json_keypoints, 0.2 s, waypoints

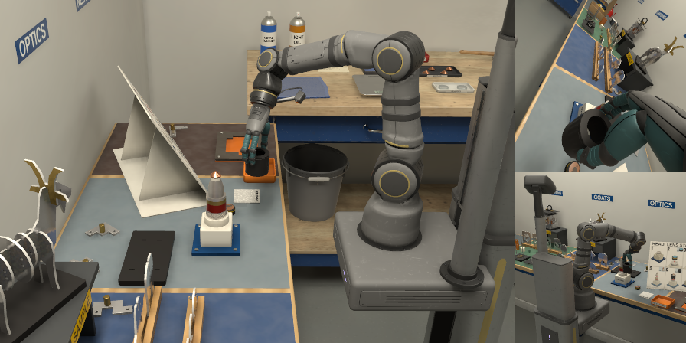R 371 -98 1033, 0 -1 -100, 46 89 0, 51, tips 13 8 104, 18 72 105, 3 71 105. Base. Camera 398 1151 1648, -2 -88 -47, -100 2 1
{"arm": {"points": [370.2, -96.8, 1153.2, 354.1, -129.4, 1033.4, 387.1, -66.0, 1033.0], "thumb": [13.0, 7.6, 104.4], "index": [17.5, 72.0, 105.4], "middle": [3.5, 71.3, 104.9]}, "base": [0.0, 0.0, 0.000]}

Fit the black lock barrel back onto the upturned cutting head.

{"arm": {"points": [393.7, -73.4, 1220.1, 389.8, -102.0, 1100.1, 396.2, -45.3, 1100.0], "thumb": [13.9, 24.2, 102.6], "index": [17.0, 60.5, 104.5], "middle": [3.8, 65.3, 104.0]}, "base": [0.0, 0.2, 0.000]}
